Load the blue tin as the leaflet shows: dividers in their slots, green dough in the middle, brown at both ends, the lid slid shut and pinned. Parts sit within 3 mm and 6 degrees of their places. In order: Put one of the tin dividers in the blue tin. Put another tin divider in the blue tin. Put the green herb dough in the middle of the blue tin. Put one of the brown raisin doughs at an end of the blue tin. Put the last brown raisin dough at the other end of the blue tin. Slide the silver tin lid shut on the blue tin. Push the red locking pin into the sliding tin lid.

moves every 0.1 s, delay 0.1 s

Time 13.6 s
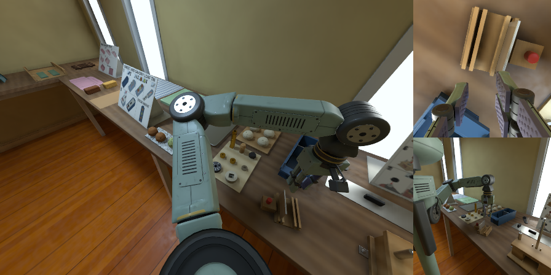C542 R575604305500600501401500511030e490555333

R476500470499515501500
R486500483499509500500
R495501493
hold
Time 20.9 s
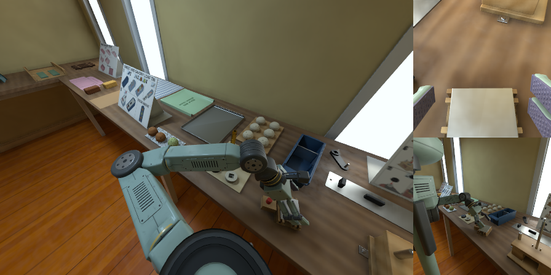C542 R574615296568569478468500405098e445594313

hold
R500509499
R500518498499500500500
R500520499
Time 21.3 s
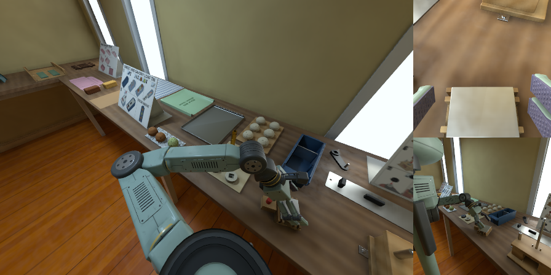C542 R574619296568569477468500405098e444596313

R500516500
R500512500
R500510500
R500506500
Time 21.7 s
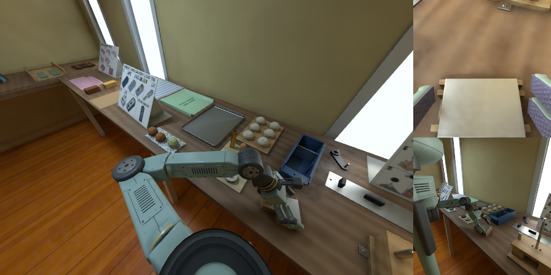C542 R575624296568569477468500405098e444598312

hold
hold
R500500500500500500479
hold
hold
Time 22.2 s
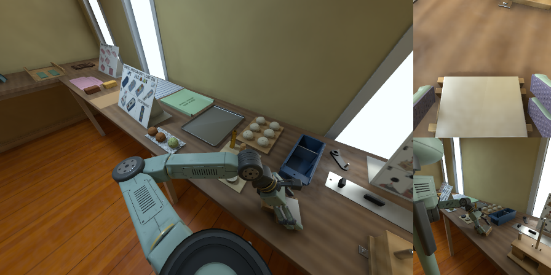C542 R575625296568569477468500405096e444599311

hold
hold
hold
hold
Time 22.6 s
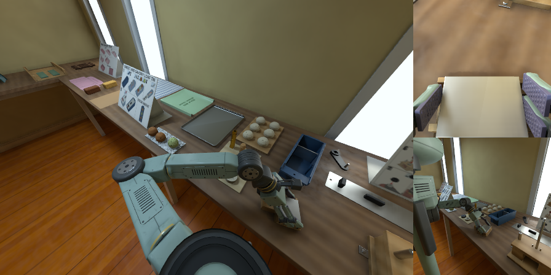C542 R575625296568569477468500405084e444599311

hold
R500500500500500500490
hold
hold
hold
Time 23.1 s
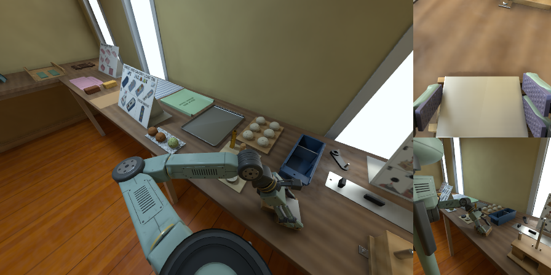C542 R575625296568569477468500405083e444599311

hold
R500491500
R500482500501500501500
R499483500502500507500
R499490500504500512500
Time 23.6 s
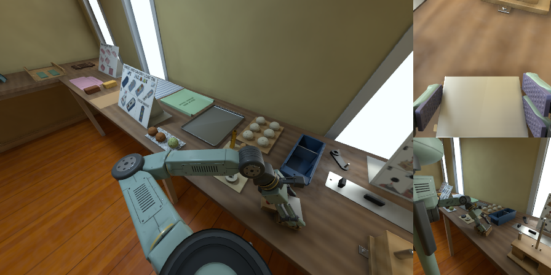C542 R574620296568570478469500405083e444596312

R498495501505500516500
R498498501506500518500
R498500501506500518500
R498500501506500518500
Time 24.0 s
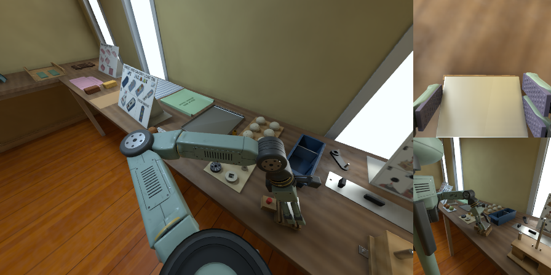C542 R574619297547587484469499405083e457575324

R497500501506500518500
R497500501506500518500
R498501501506500518500
R498501501506500518500
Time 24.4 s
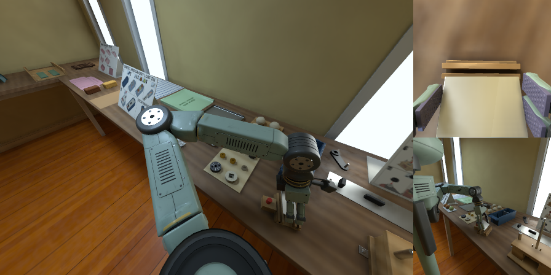C542 R572619297526596491469499405083e468562328

R497500501506500518500
R497500501506500518500e543484506
R497500501506500518500e544496508
R498501501506501518500
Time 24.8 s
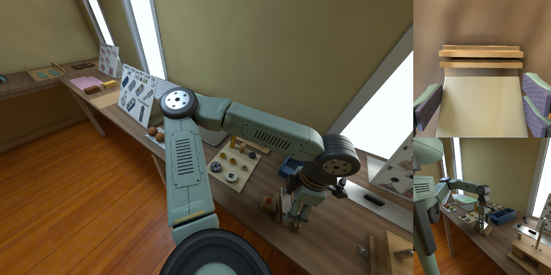C542 R571619297497600500469499405083e490551332

R498500501507500518500
R497500501507500518500
R497500501506500518500
R498500501505500518500
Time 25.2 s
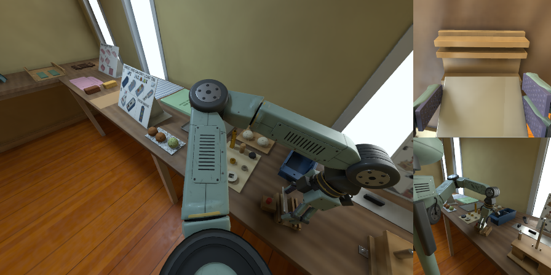C542 R570619298474596508469499405083e503546331

R498499501506500518500
R498499501507500518500
R498499501506500517500
R498500501505500515500
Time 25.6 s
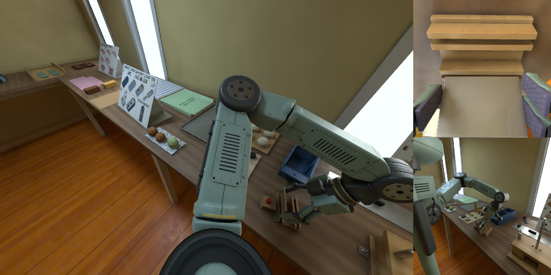C542 R569619298448584516469499405083e524543328

R498500500504500510500
R499500500502501504500
hold
hold
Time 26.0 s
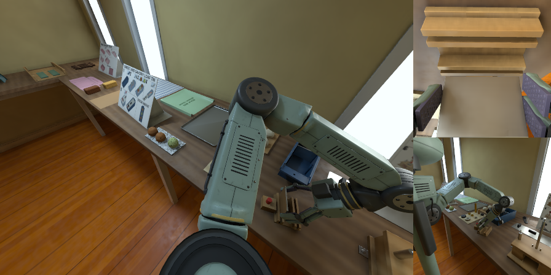C542 R569619298440578519469500405083e529543326

hold
R501502500
R501504500
R501506500
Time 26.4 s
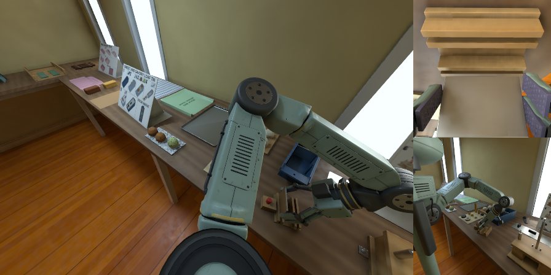C542 R569620298441578519469499405083e529543326

R500505500
R500505500
R500505499
R500506499
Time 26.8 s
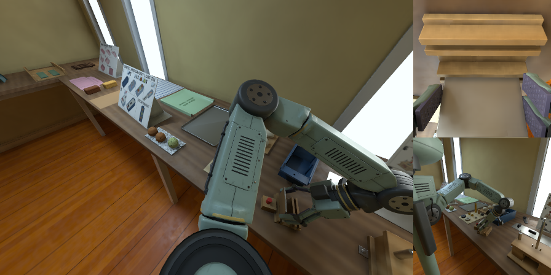C542 R569622298441578519469499405083e530545327

R500505500
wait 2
R500500500
hold
R500500500500500500512
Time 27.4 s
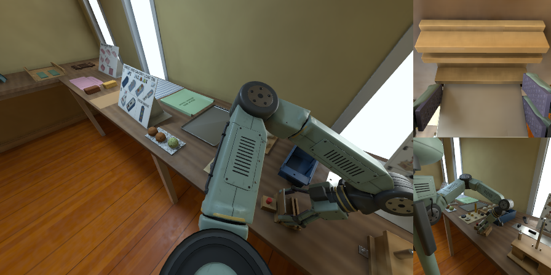C542 R569624298441578519469499405083e530546327

hold
hold
hold
hold
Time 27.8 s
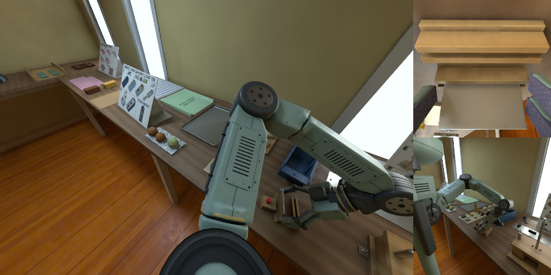C542 R569623298441578519469499405096e530546327

hold
R500498500
R500489500
R500478500
R500470500499500500500
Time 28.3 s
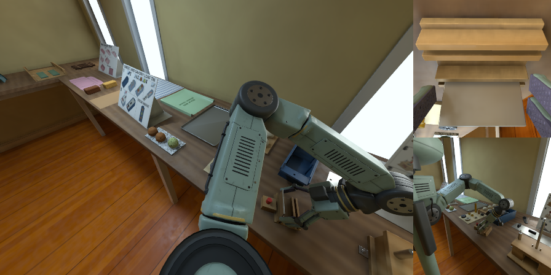C542 R569622298441578519469499405096e530545327

R500468500498502500500
R499476499494507499500
R498486498490512497460
R498493498488514496460
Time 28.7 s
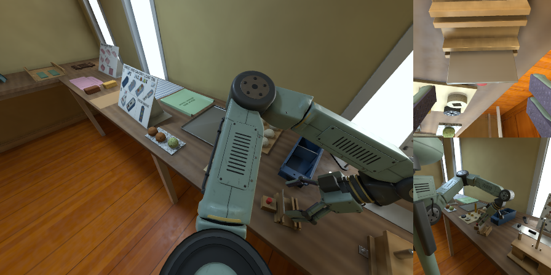C542 R569609298443580518462495407096e524540326

R498495498488515496460
R498497498488515496460
R498497498489515496460
R499498498490515496460
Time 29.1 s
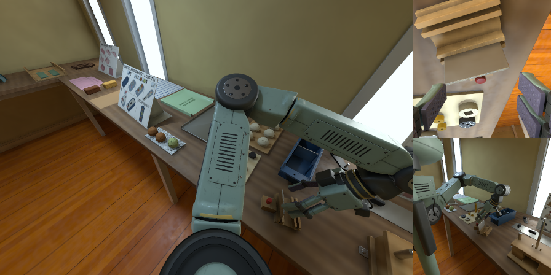C542 R568607297453587515443482420068e516543329

R499498498490515496467
R499498498490516495500
R498498498491516495500
R498498498491516495500e483500501
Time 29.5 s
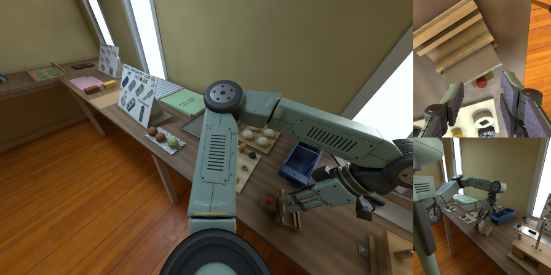C542 R567606296462592512425477438032e510548332

R498498498491517495500e482496499
R498498498492517495500
R499499498492517494500
R499499498493517494500e485510503
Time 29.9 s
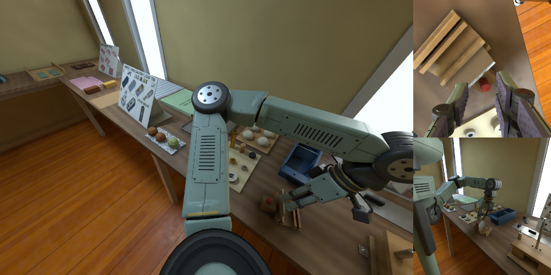C542 R567606296470595510412477458030e505548332

R498498498493517494500e482498498
R498498497494518494500
R499498498494517494500
R499499498495517494500e484510502
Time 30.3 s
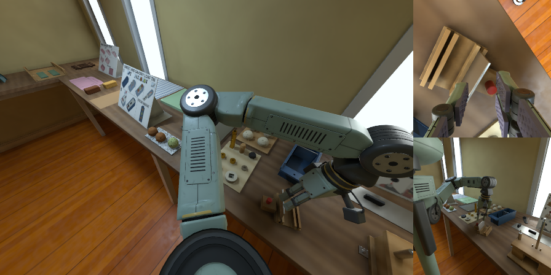C542 R566605295481598506403482484030e498551333

R498498499495517494500e481499497
R498498498496518494500
R499498498496518493500
R499499498496517493500
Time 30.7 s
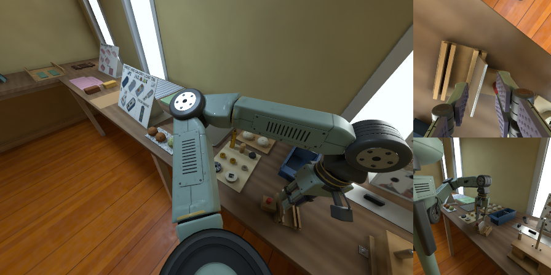C542 R566604294492600503401492513030e490555333

R498498498497516494500
R499498498499510496500
hold
hold
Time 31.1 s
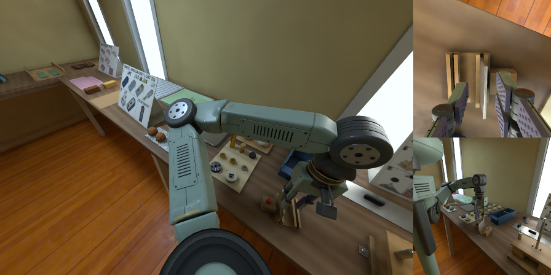C542 R565603293500600500405500531030e486560334

hold
R501508506e497502500
R503516512499500500500
R504526514
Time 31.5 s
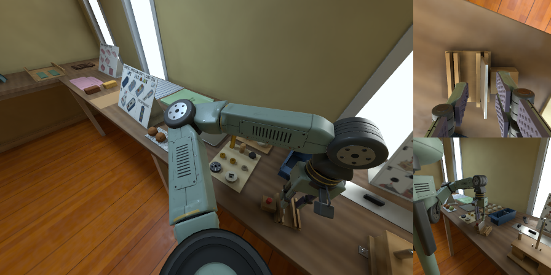C542 R565606295500600500405500531030e486561334

R504532513
R502529508
R501522503
R500511500
